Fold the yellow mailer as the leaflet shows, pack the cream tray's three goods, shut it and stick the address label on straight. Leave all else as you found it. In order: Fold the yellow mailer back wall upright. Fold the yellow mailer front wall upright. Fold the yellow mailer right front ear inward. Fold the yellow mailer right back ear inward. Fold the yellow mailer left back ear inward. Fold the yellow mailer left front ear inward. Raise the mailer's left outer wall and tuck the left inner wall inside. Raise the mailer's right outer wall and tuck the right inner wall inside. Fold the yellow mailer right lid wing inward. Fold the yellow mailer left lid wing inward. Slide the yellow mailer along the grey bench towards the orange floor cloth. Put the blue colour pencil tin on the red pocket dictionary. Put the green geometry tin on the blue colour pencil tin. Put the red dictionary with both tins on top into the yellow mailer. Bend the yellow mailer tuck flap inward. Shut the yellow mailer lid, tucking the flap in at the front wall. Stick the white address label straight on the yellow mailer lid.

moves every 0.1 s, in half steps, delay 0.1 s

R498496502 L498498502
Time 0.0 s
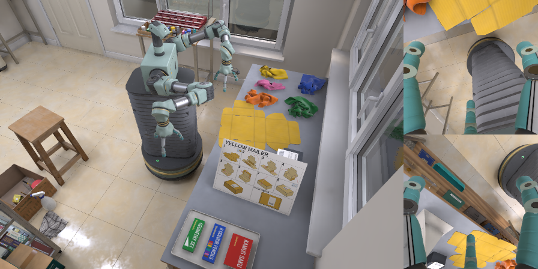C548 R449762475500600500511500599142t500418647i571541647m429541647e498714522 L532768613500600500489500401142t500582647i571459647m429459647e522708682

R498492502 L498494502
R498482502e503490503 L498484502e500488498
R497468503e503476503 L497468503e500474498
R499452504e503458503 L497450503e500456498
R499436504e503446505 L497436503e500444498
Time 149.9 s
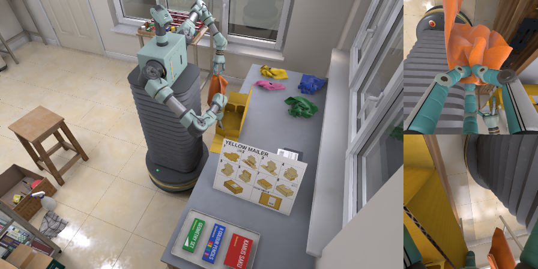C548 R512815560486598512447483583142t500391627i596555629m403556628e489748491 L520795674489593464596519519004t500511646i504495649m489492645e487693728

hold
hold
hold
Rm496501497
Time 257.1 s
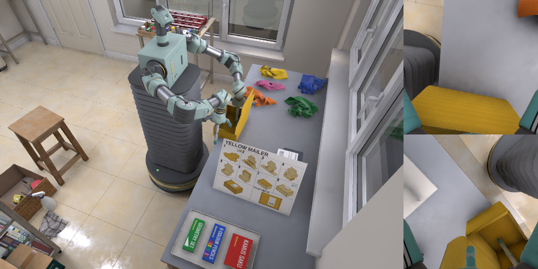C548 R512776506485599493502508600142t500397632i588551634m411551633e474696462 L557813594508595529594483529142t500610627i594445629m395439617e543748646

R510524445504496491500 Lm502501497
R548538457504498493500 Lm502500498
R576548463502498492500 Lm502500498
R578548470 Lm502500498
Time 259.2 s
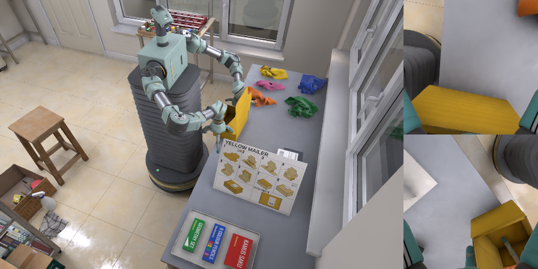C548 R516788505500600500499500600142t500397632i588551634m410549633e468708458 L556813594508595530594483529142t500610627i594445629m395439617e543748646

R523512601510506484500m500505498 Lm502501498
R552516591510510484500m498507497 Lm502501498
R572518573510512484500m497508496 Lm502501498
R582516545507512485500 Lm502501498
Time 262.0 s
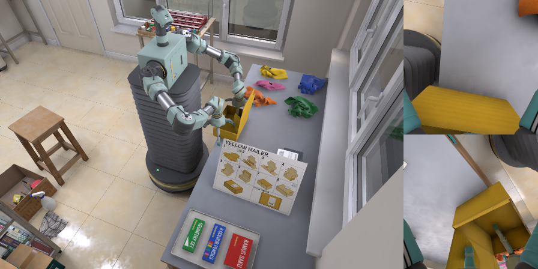C548 R519790519509599505502495600142t500397632i588551634m410548633e475712462 L556813594508595530594483529142t500610627i594445629m395439617e543748646

R445484443493488515500m499503498 Lm503501498
R447486454493490513500m501504499 Lm503501498
R456488468494492511500 Lm503501498
R471492481m500502499 Lm503501498
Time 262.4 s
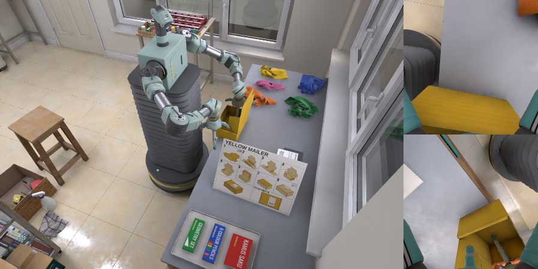C548 R511788510502600502497498600142t500397632i588551634m411550634e468709458 L556813594508595529594483529142t500610627i594445629m395439617e543748646

Lm503501498
Lm503501498
Lm503501498
Lm503501498
Lm503501498
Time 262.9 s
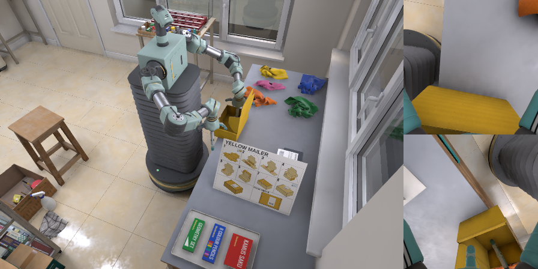C548 R508788509499600500495500600142t500397632i588551634m412551634e466708457 L556813594508595529594483529142t500610627i594445629m395439617e543748646

R492498507500500502500t500495496i506504496m493504496 L496506501t500494504i495503503m511506510
R478496518496504507500t500494495i507504495m492505495 L493484492m514508513
R462494533491506514500 L492460482m514508515
R460494544488508518500 L493442478t500498502m513507512
R470492555487506522500 L493426484511500498500
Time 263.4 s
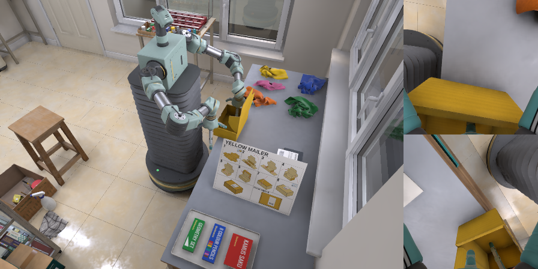C548 R505788511495600498497502600142t500391627i594555629m404555629e468707458 L556809592508595532594483528142t500604631i588449634m406446629e544746644

R495492569487506524500 L488402499502500500500i500500501m501500500
R520490578484504525500 L483388521494500501500t500499501i501499499m501501501e530418529
R542490587484502525500 L486392538489498502500e523426552
R553492587484500525500 L493410552487494501500i501500499
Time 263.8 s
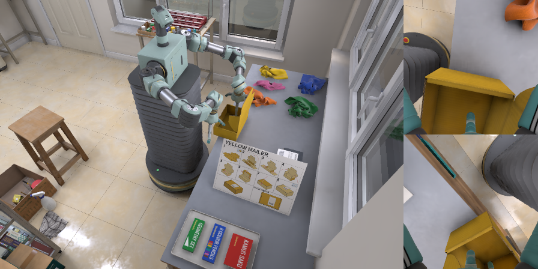C548 R504787521483598491499509600142t500391627i595555629m404555629e481703467 L554795592508594532594482528142t500603632i589448633m410448632e550735642

R552498579489500522500 L509438570487486501500
R544508563490500516500 L524460587485476501500
R531528544494500511500 L540480609483466502500
R520546529 L547490621483460502500e461508639
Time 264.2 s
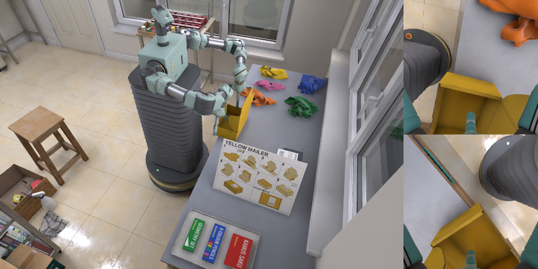C548 R511787532472595484498516599142t500391627i595555629m404555629e498701484 L556786602506597526592485536142t500603632i589449633m410448633e551727655

R511566515 L548494615484462500500
R508578508 L547494592486468499500
R505584503 L552496552488476499500
R505580503 L563496514488480499500
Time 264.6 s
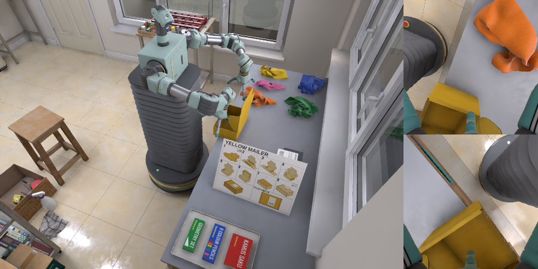C548 R514797535470594483497517598142t500391627i595555629m404555629e502708490 L563785619501598517583490555142t500603632i589449633m410448633e544727675

R502570500 L578498478488484497500
R500558500 L586498455488486497500
R491548496 L568500449490490498500
R483540492 L539498451
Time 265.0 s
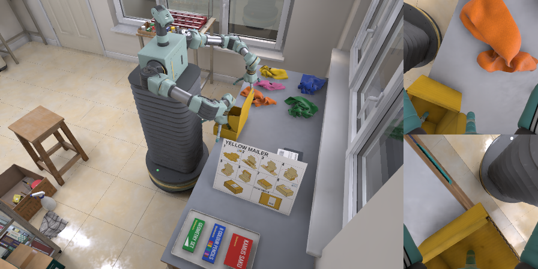C548 R514808536470594483497517598142t500391627i595555629m404555629e502718492 L575786616500599511578493563142t500603632i589449633m410448633e544728675

R478534489 L504498452
R478534489m502499501 L484498453
R482530490m504498503 L479500465
Rm507496506
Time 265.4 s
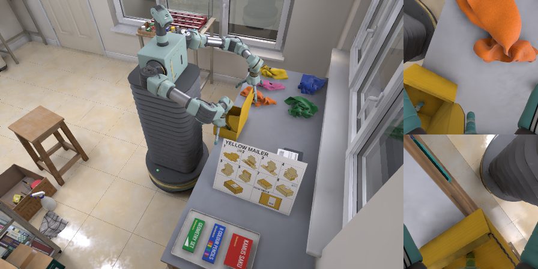C548 R513812535474595485498515599142t500391627i595555629m400558624e500721489 L577786609500600509577494564142t500603632i589449633m410449633e547729668

Rm507496506
Rm508496506 L497498495m501500500
Rm508496506
Rm508495506
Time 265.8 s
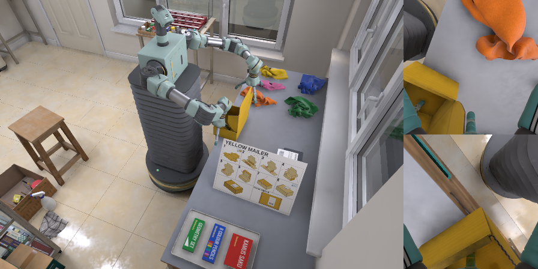C548 R513812535477596487498513599142t500391627i595555629m402557626e498722488 L576786608500600509576494564142t500603632i589449633m411449633e547730666

Rm508495506
Rm508495506
Rm508495506 Lm499499499
Rm509495506
Lm499498499
hold
Rm509495506
hold
Rm509494506
hold
L484500509496502499500
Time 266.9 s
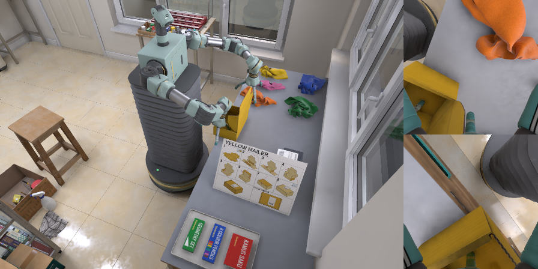C548 R513812535478597487499513599142t500391627i595555629m404556628e498722487 L576786607500600509576494564142t500603632i589449633m410448633e547729666

Rm509495506 L466506525492504500500m500501500e481518541
L440510532487504501500e470524563
L419512525484502499500
Rm509494506 L407512502482500498500
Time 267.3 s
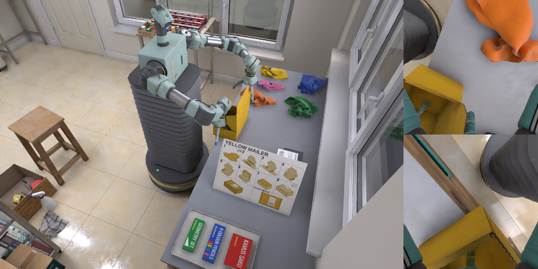C548 R513812535478597487498513599142t500391627i595555629m404555628e498722487 L571787611500600505577497563142t500603632i589449633m411449633e545731671

L408512474482500498500
L418512445482498498500
L432514426482494498500m500497499
Rm506496504 L455516408482490498500m499495498
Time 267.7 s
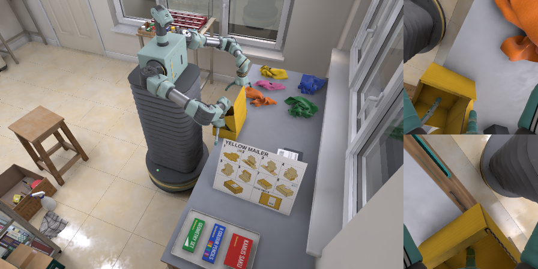C548 R513812535478597487498513599142t500391627i595555629m407554630e498722487 L558789607502600495576502565142t500603632i589449633m411454635e541735678

Rm505497503 L477518399482488498500m496493496
L503518402484490497500m495491495e504544433
Rm504498503 L525514415486490497500m494490494
L529508443m494491494
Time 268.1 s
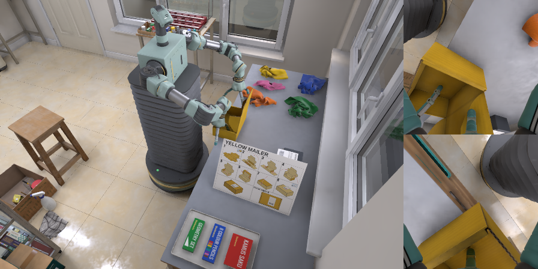C548 R513812535478597487498513599142t500391627i595555629m407554630e498722487 L555792593504599486572507569142t500603632i589449633m413451635e541740671

Rm503497503 L519504471m494494494
Rm503497503
L502498498m495498495
hold
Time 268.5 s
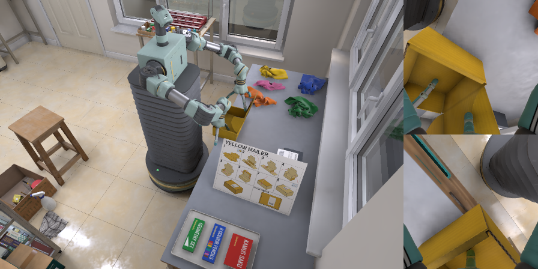C548 R512812535478597487498513599142t500391627i595555629m405555629e498722487 L557793588505598483571509570142t500603632i589449633m411443632e541743666

L502496500m496500497
Lm495503497
Lm494503497
Lm494504497
Lm494502497
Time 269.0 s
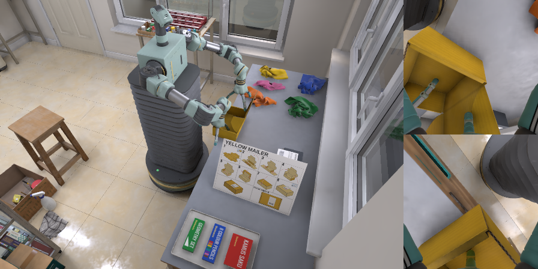C548 R512812535478597487498513599142t500391627i595555629m405555628e498722487 L557793588505598483571509570142t500603632i589449633m412444633e541743666

Lm494503497
hold
Lm494504497
Lm494504497
Rm504497504 L506500499m493505497
L509500498
L497496514502498500500m493504497
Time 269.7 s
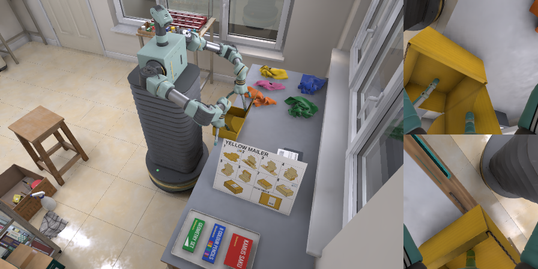C548 R512812535478597487498513599142t500391627i595555629m404555628e498722487 L557793587505598483572509569142t500603632i589449633m411447633e541743666

L479490538508502502500m494504497
L475484566512506503500
L481480586516510503500
Rm505496505 L499480596518512504500
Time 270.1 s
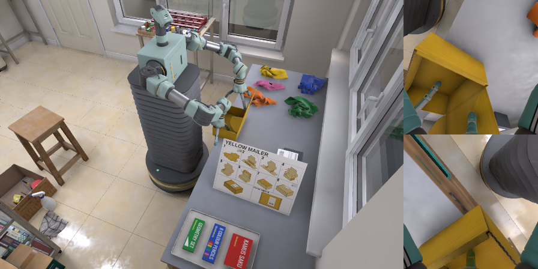C548 R512812534478597487498513599142t500391627i595555629m404556628e498722487 L555792591504599485573507568142t500603632i589449633m408451632e541742669

L513482599520514504500m497500497
Rm505496505 L517482592520512504500
L509484582518512504500m502495500
L501488560
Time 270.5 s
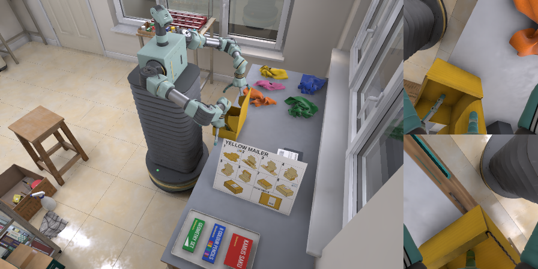C548 R512812535478597487498513599142t500391627i595555629m404555628e498722487 L556789606502600494577502563142t500603632i589449633m408455633e540736678

Rm506496505 Lm502495500
L499496516504502501500
hold
hold
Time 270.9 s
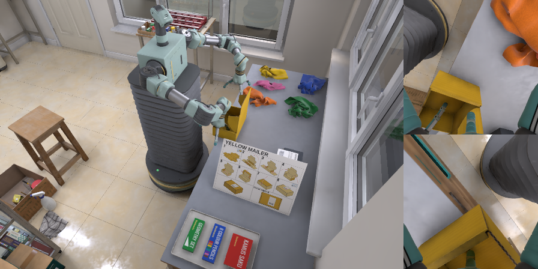C548 R512812535478597487498513599142t500391627i595555629m404555628e498722487 L556788614500600499580500561142t500603632i589449633m410449633e539733682

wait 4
L500498500
hold
hold
R488504497t500506505i494496504m508495506 L490494498509512498500t500494505i494503505m505503504
R486488499t500512510i489493508m512493509 L478490497515524497500t500488509i489506509m511506508
R485472501t500512510i489493509 L469484493521536498500t500488509e523490462
